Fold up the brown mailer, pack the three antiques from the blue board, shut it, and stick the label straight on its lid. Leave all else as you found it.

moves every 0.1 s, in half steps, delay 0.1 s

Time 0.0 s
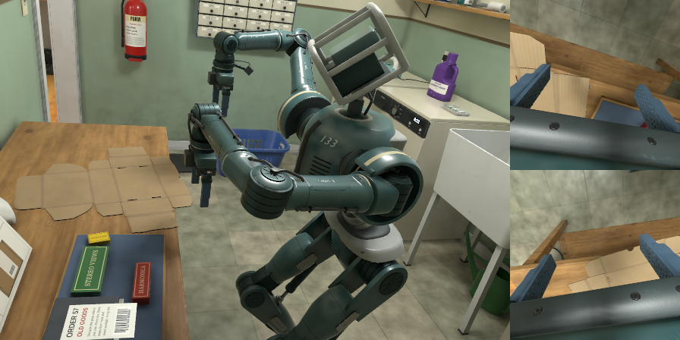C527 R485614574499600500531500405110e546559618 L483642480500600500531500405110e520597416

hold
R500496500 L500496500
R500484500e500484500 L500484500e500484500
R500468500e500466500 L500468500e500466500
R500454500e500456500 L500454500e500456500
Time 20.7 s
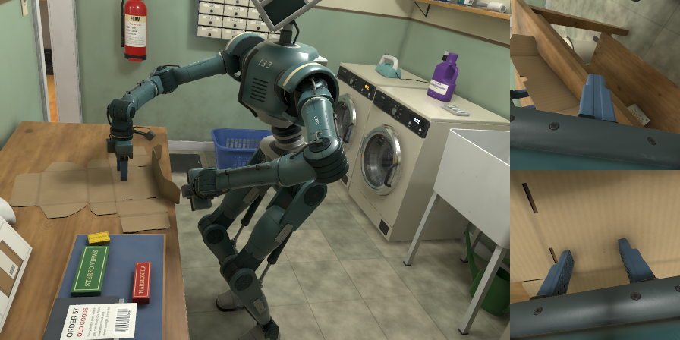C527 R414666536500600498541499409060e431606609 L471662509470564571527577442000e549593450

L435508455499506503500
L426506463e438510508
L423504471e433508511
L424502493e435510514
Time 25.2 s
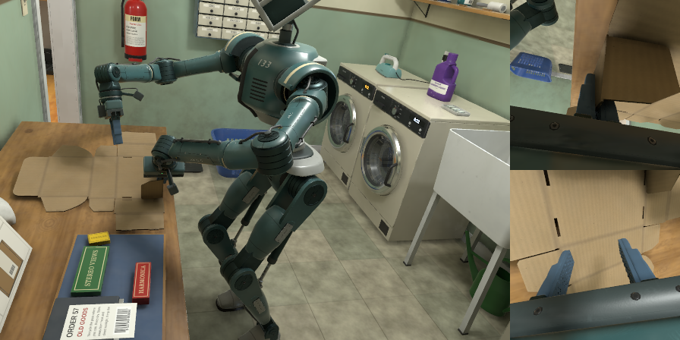C527 R404635547532581451531442424060e428604633 L451658521486573567402501479003e524595455

R423440568453500468500 L511492494528518505500
R425456572452500466500 L510494497525514505500
R442500574451498467500 L506498499515508503500
R460544574453500468496 L503502501507504501500
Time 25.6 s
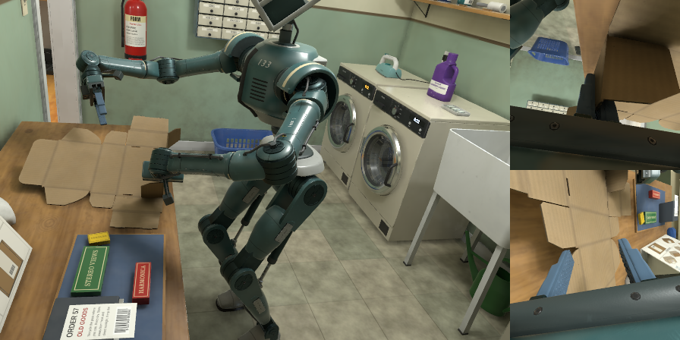C527 R391629561546554430517417447060e429606639 L453656520490563577401499487003e527600455

R476558556463500474500
R488548536475500484500
R497526515489500492500
R500510504
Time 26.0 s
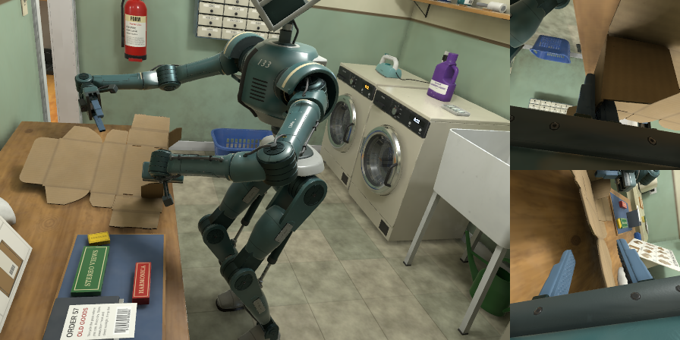C527 R388638570552532421504407465056e430611635 L453656520490563577401499487003e527600455

R500502500
hold
hold
R500500500500500500500
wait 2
R507508476497498504500
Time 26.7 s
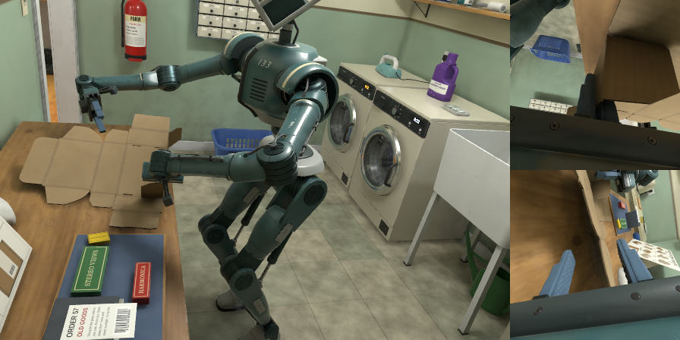C527 R388638570552533421504407464056e430611635 L453656520490563577401499487003e527600456

R516516453496496509500
R526520438496494509500e506514486
R532522437497496506500
R535524438
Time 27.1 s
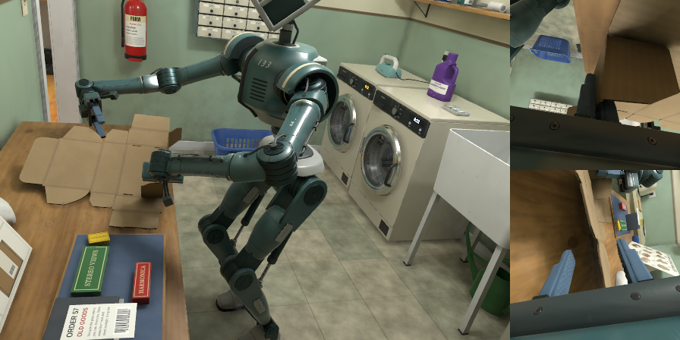C527 R392642561552533422510406467056e432614632 L453656520490563577401499487003e527600455

R536524444
R531520452
R525516462
R517510477 L502502504
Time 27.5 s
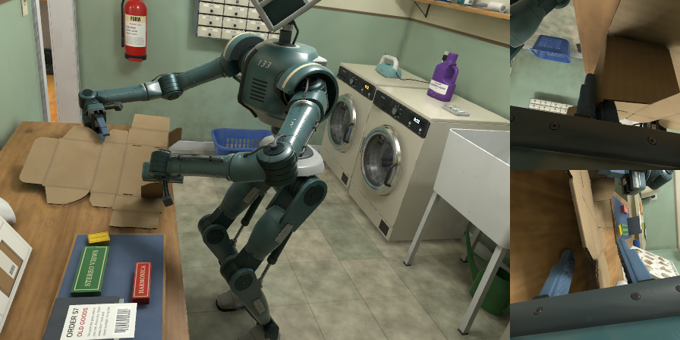C527 R398646550552533421511406467056e434618630 L453656519490563577401500487003e527600455

R511506487500498500500
hold
R502500499500498500460
R500500500500498500460
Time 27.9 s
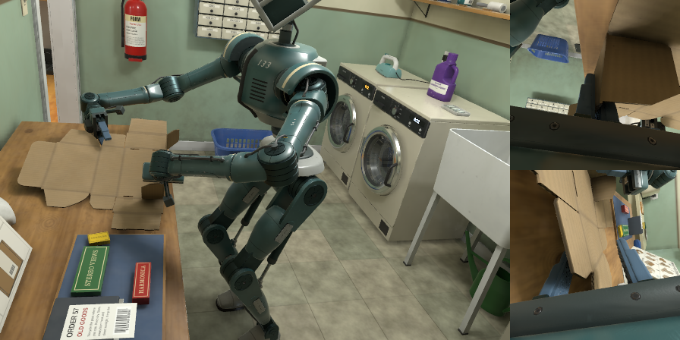C527 R400647547552533421511406467056e434619630 L453656519489563577401500485003e528600455

R500500500500498500460
R500500500500500500460
R500502500500500500463
hold
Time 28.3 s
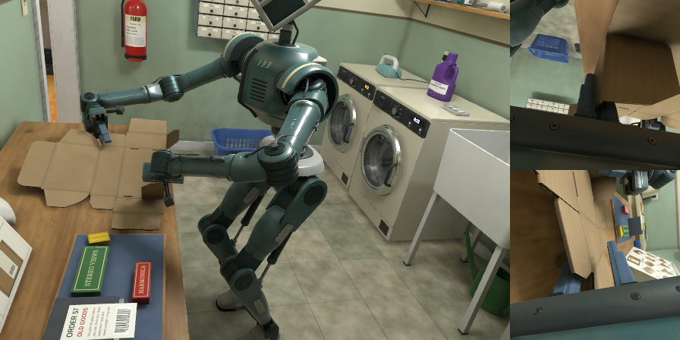C527 R400647547552534421511406467024e434619630 L453656519489563577401500485003e528600455

hold
hold
hold
hold
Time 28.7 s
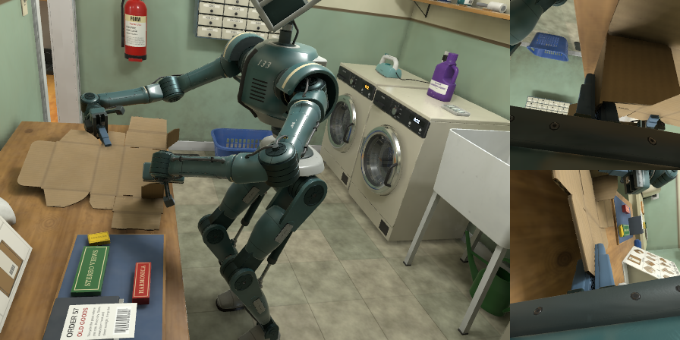C527 R400647548552534421512406467003e434619630 L453656519488562577401499485003e528601455

hold
hold
L500500500500500500500
hold
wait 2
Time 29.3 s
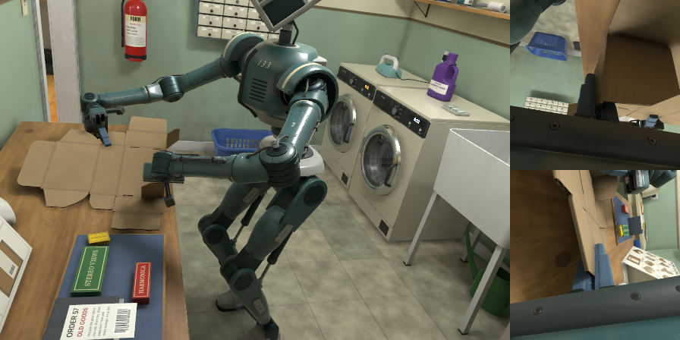C527 R400647548552533421511406468003e434619630 L453656519487562577401499484003e529600455

L500500500500500500500
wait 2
R502500499
hold
L500502500500500500521
hold
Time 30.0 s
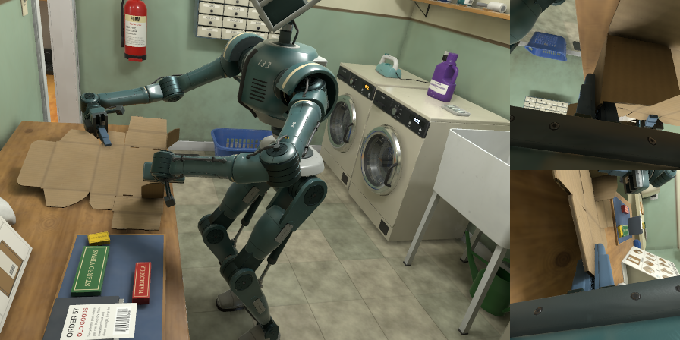C527 R400647547552533421511406468003e434619630 L453656519487562577401499484011e529600455

hold
hold
hold
hold
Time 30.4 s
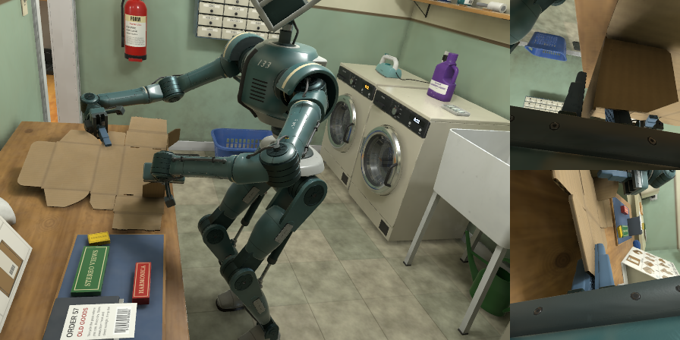C527 R400647547552533421511406468003e434619630 L453656519487562577401499484024e529601455

L502492492499506498500
L505478475501508497500
L503466455502500495500
L501460438505486488500
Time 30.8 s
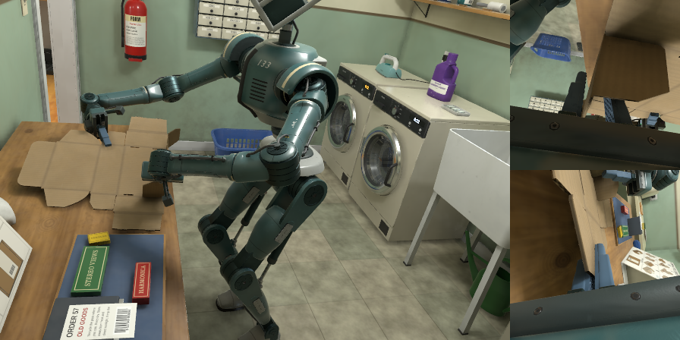C527 R400647547552533421511406468003e434619630 L453652514490562578401501486024e530599454

R501500502498496508500 L495466432509470479500
R501504506492490523500 L488482440515456469500
R502508508485486535500 L482492450517450464476e517488493
R504508512481478544500 L481496451516446462500
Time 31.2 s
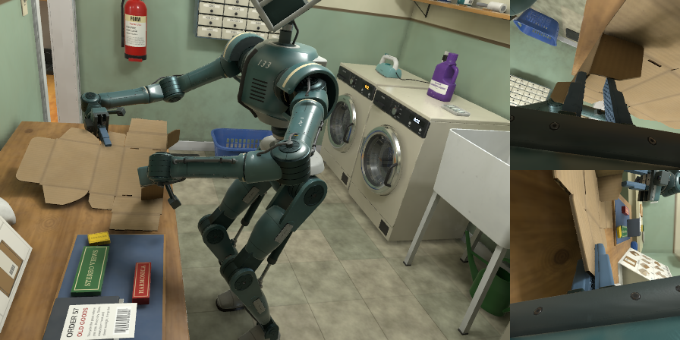C527 R400648548551535421526407475003e435620631 L451647501480558579412524460019e535596452

R502508504479476550500 L482494453517446464500
R499508494477478551500 L484496454517446464500
R501510488477480551500 L484496457517446464500
R500510487477480553500 L483496455518446461500
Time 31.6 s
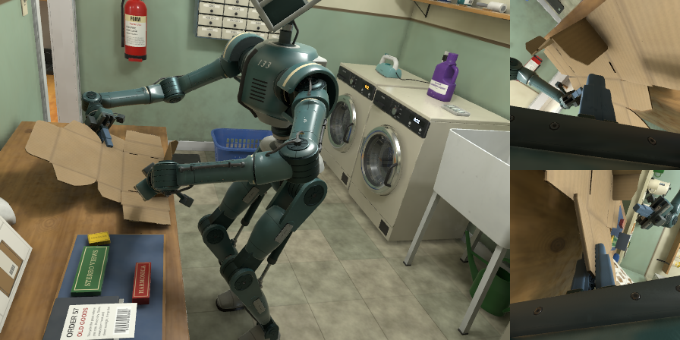C527 R400649547549539422560420498004e435621631 L447646491464556575444551435000e539594451

R500510487476480552500 L483496455518448461500e509480495
R500512487474480553500 L482496453517448464500e509476495
R500514487473480551500 L468504453514454467500
R501514486473482551500 L449522455512464475500
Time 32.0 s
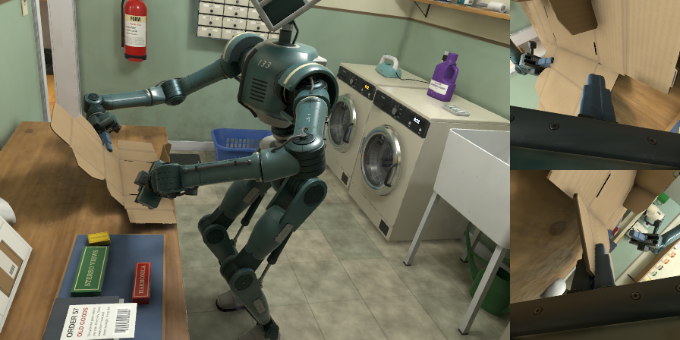C527 R400651545546540421583449522003e437623630 L443646481453559566487569429000e540590450

R504512486474486553500 L424538459506478486500
R509506491476490556500e515520533 L410552464
R511502494480492552500e515518540 L414554487e404550545
R511500499484494543500e514516534 L430552522500500500500e426552544
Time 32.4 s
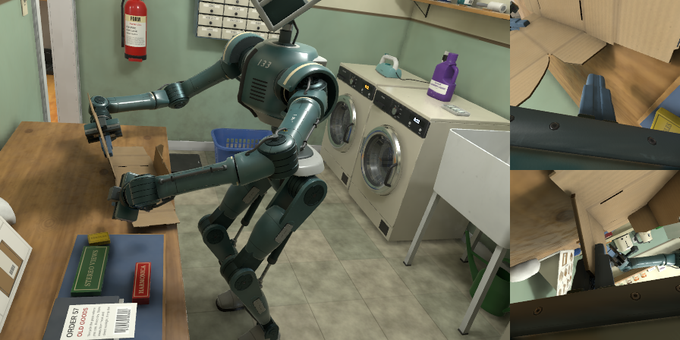C527 R402652542537541417593488535003e440627635 L425655474451560563498572430000e521598457

R508498498489496531500 L449542545e454542536
L466530550e472524524
L481518537
L493508517
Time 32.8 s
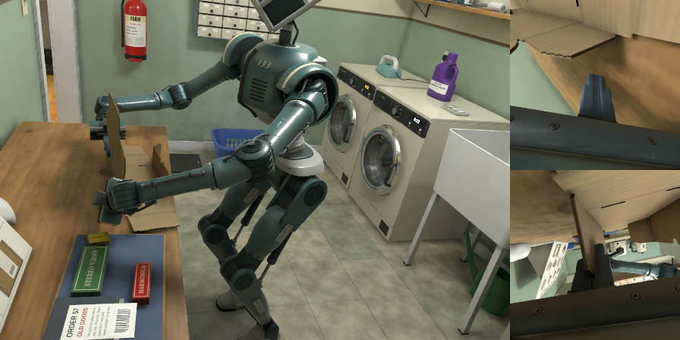C527 R403652542534542416593501538003e441628638 L417662484451560563498572430000e514604463

hold
hold
L500500500
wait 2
L500498500
hold
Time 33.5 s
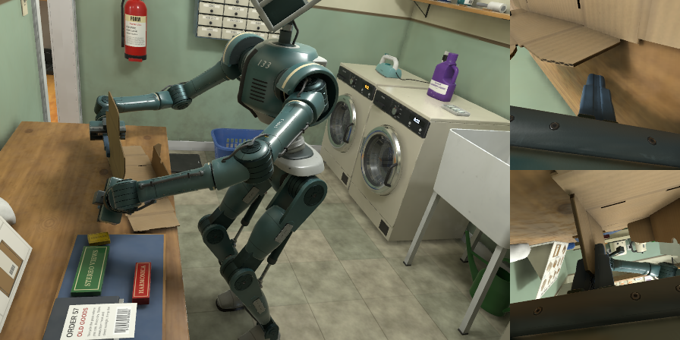C527 R403652542534542416593501538003e441628637 L417662484451560563498572430000e514604462

hold
hold
L522494504498496501500
L546486509499492503500
L564482513499492503500
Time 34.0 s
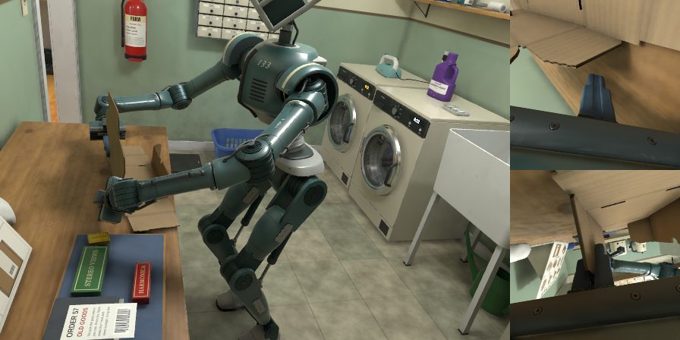C527 R403652542534542416593501538003e441628637 L420661484449560561500571430000e521603458

R500502500 L568484520499492503500
L563490532
L553496549e546484484
L531500563e519484492
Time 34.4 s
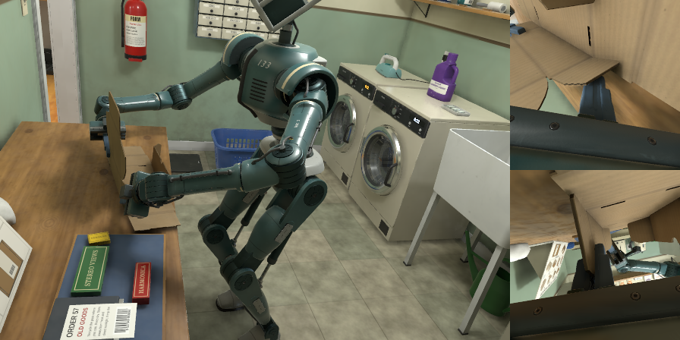C527 R403652542534541416592501538003e441628637 L434658490445560558502571429000e535599453

L508500570
L482500569
L460498560
L446498543
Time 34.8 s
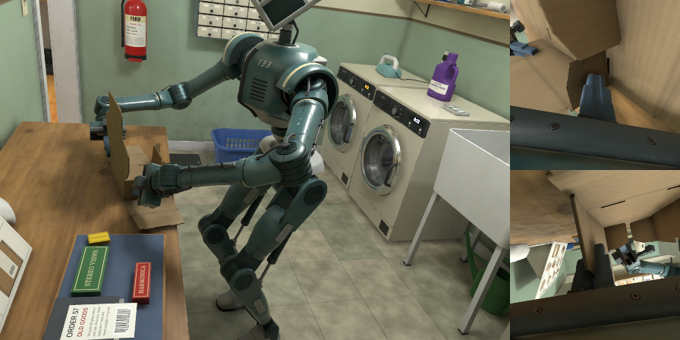C527 R403652543534542416592501538003e441628637 L434658504445560559502571429000e530598454

L440500523
L446500504
L460498497
L496488497e498486496
